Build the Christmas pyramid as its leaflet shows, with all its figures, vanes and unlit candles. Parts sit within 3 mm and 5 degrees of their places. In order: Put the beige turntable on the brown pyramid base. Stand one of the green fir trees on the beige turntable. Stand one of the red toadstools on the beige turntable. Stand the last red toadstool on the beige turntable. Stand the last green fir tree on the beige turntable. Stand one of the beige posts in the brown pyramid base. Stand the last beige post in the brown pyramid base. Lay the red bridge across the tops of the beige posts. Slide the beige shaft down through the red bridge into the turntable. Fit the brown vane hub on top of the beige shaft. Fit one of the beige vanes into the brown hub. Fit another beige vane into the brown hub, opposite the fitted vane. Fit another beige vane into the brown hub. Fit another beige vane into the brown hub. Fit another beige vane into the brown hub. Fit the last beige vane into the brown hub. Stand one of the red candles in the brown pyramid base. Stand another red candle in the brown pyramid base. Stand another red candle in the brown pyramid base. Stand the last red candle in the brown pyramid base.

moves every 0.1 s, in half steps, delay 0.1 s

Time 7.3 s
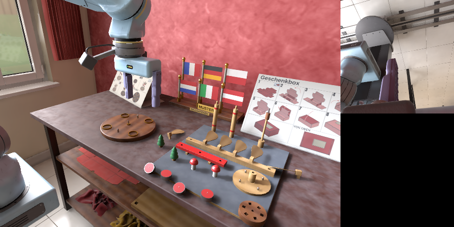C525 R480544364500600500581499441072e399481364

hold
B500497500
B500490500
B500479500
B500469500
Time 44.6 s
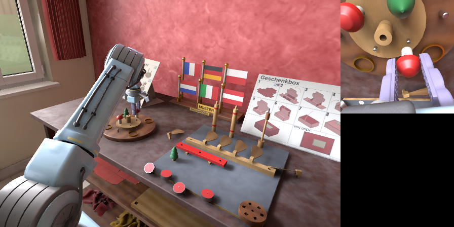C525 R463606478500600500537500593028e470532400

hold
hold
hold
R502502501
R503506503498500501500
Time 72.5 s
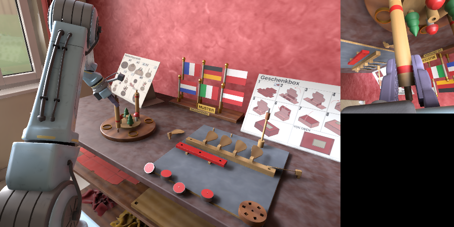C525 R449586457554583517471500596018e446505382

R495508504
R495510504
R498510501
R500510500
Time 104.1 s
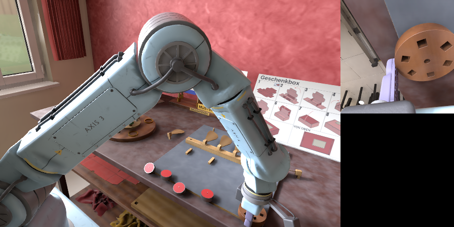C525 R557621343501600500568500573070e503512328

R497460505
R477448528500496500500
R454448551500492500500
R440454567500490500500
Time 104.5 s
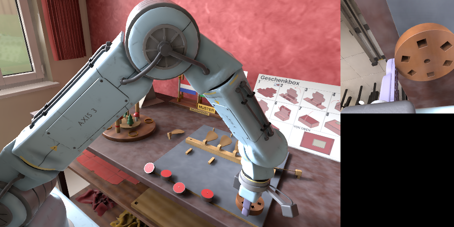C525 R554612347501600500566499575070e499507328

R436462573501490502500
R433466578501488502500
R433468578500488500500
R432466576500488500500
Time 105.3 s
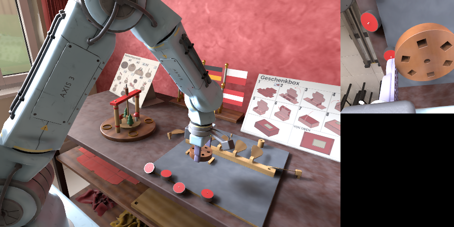C525 R525597381501600500552500586070e478493342

R433466578500488500500
R432468576500488500500
R433466578500486500500
R434466575500488500500
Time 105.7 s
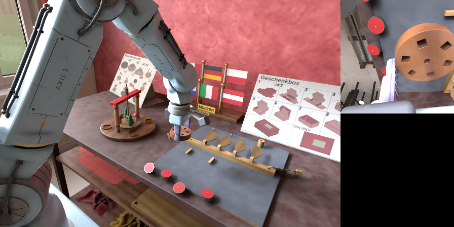C525 R510589398501600500543500590070e469489348

R432466576500488500500
R432468576501488502500
R433468578501488502500
R434468575500488500500
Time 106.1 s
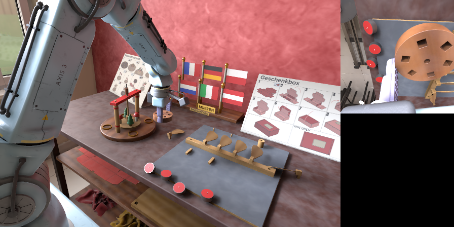C525 R495582415501600500535500594070e463488353

R432466576500488500500
R433466578500488500500
R433466578500488500500
R431466578500488500500
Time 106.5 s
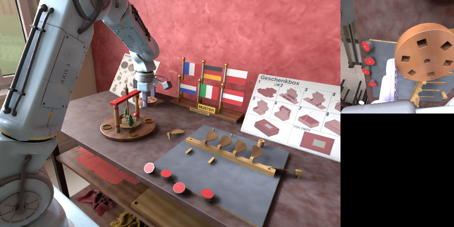C525 R480574432501600500526500597070e460489361

R432468576500488500500
R432468576500488500500
R432468576500488500500
R433468578500488500500
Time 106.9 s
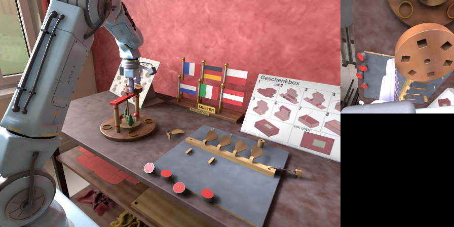C525 R465567449501600499517500599070e457492371

R434470575500488500500
R437480572500488500500
R442494565500488500500
R464516540
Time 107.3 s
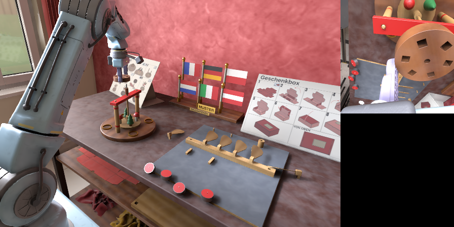C525 R451561466501600499507501600070e453499384

R484528517502498499500
R497520505
hold
hold
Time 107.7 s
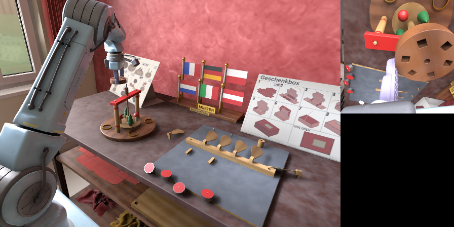C525 R447565470501600500505500600070e451503390

R502500499
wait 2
R516502499
R535504498
R541504499
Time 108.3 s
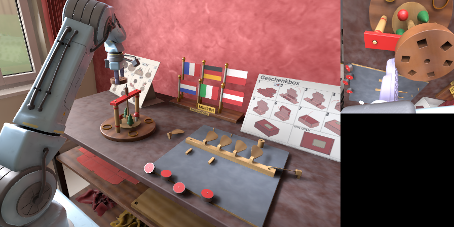C525 R449565470502600500505500600070e452503390

R535502498
R521502500
hold
R500504500
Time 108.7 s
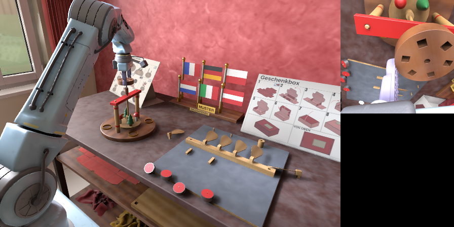C525 R456566469501600500506500600070e455504389

R500510500
R500516500
R500520500
R499520498
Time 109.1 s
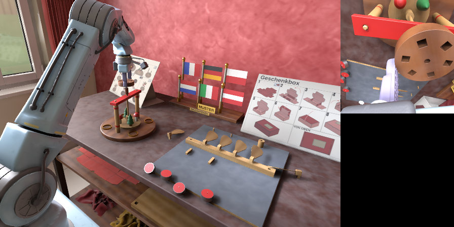C525 R456568469501600500506500600070e455504390

R500518500
R500510500
hold
hold
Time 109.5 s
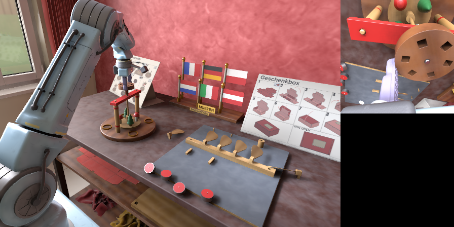C525 R456572469501600500506500600070e456505390

hold
R500502500498500501510
hold
R500502500500500500500
hold
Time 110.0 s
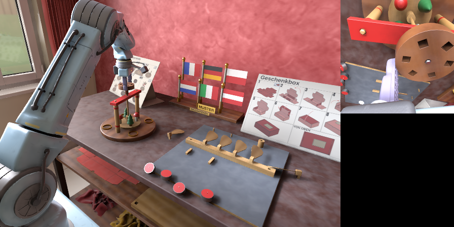C525 R456572469501600500506500600072e456505390

hold
hold
hold
hold
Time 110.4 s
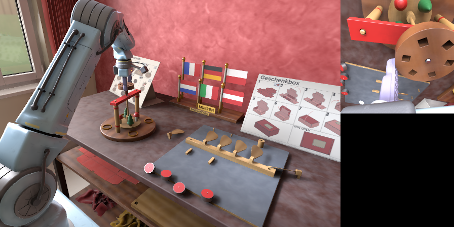C525 R456572469501600500506500600072e456505390

R513498501
R525492499
R527470499
R522450498500504500500
R527460494495524497500
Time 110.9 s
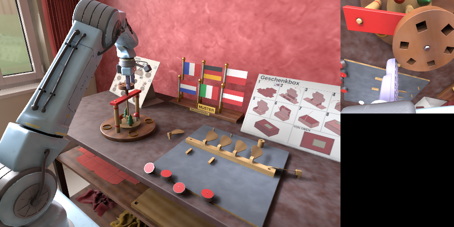C525 R460569469501600500506500600072e457505390

R535490492490548495500
R541522492489564491500
R547542489488574487500
R548552486489578484500
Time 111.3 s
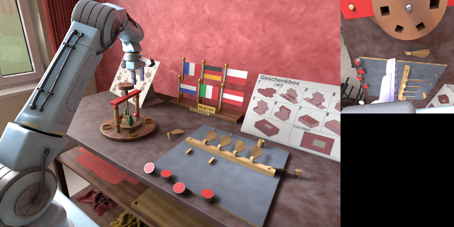C525 R468566467504600494537505593072e456505391

R548556486491578482500
R548554486492576479500
R549554488491576477500
R551552488493576475500
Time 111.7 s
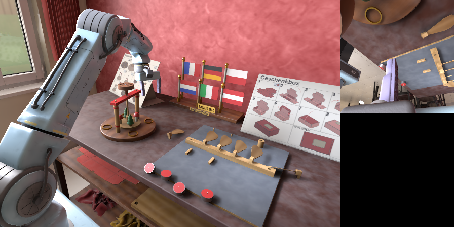C525 R478578464509598482583502555072e457510396

R549552488494576473500
R549550488496574470500
R549552488497572470500
R546558487497570470500
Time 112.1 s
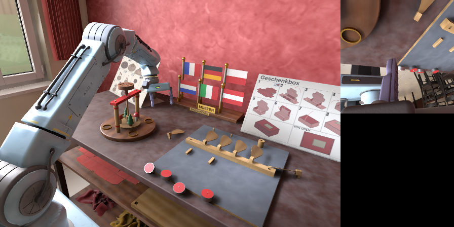C525 R490589461515594470599485500072e457518403

R544562487497564470500
R533564491499548473500
R523564493501534481500
R513556496501518489500e513532517
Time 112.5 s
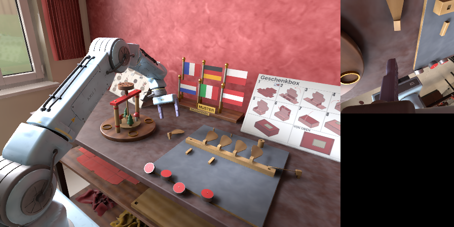C525 R499603459519590461583464456072e458528410

R506542498499508496500
R500522500
R500508500
R500500500
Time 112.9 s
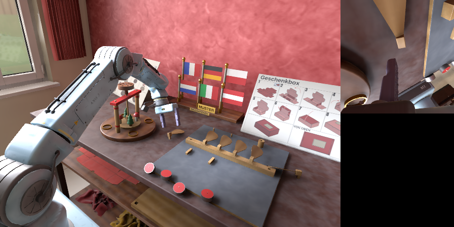C525 R501612458519589459576460449072e460533412

hold
hold
hold
R507510504500500500460
R514522504500500500460
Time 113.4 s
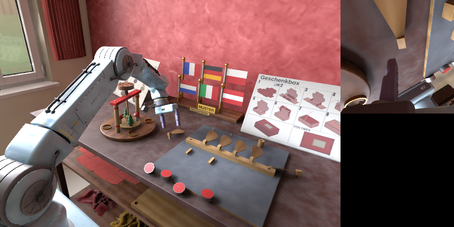C525 R501612458519589459576460449072e460533412

R516532498500500500460
R512532490500500500462
R509526487
R509518487
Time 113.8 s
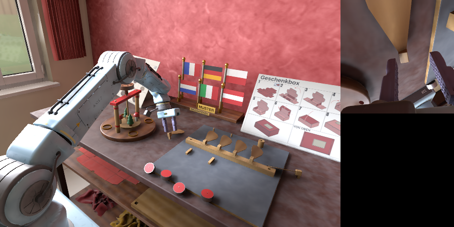C525 R503618458519589459576460449034e462537413

R506508492
hold
R500500500
hold
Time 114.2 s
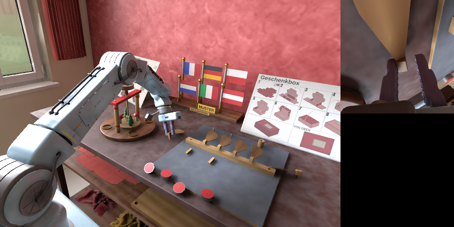C525 R505621456519589459576460449023e463537413

R500500500500500500477
hold
hold
hold
hold
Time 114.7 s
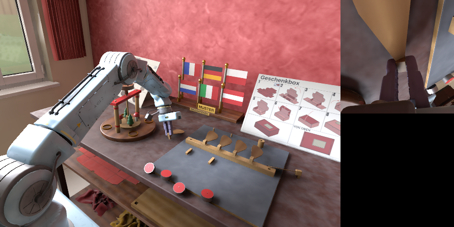C525 R505621456519589459576460449011e463537413

hold
R500498500
R500482500
R500464500
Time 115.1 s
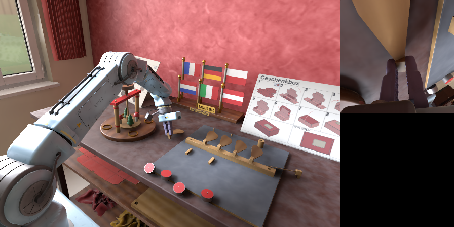C525 R505621456519589459576460449010e463537413

R500442500
R501426502
R499410502
R493404504500500500500
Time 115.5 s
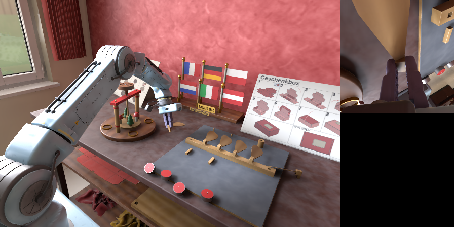C525 R505608456519589459576460449010e461531410

R481402512505496503500
R462410521510494505500
R447420532512492507500
R436430539515492508500
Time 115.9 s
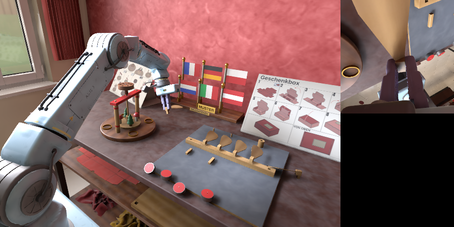C525 R500588459518591463578464449010e457522406

R429438541517490510500
R423442543520490511500
R420446546518490512500
R420448548518488512500
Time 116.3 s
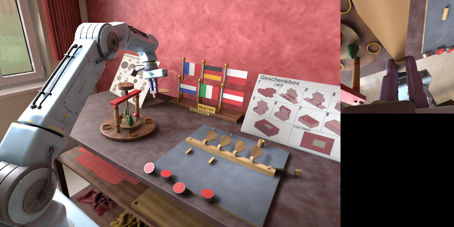C525 R485573468514596477584476451010e451516404

R420448548518488513500
R420448546518490513500
R422458545518490512500
R427472542516490512500
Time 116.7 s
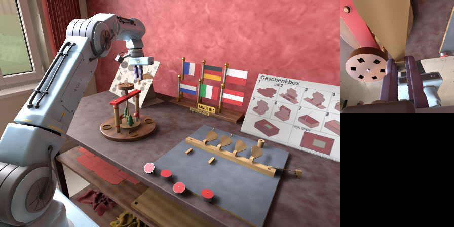C525 R467561478507599491590490457010e445515404

R454500528511494509500
R481524512
R495522504
R500508500
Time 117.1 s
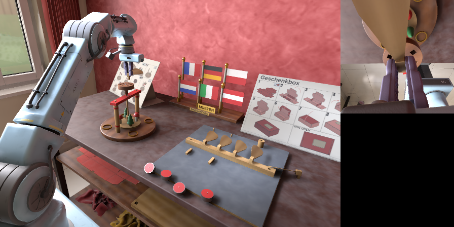C525 R456560485501600499592499460010e442516405

hold
hold
R499504498502498501500
R499510496
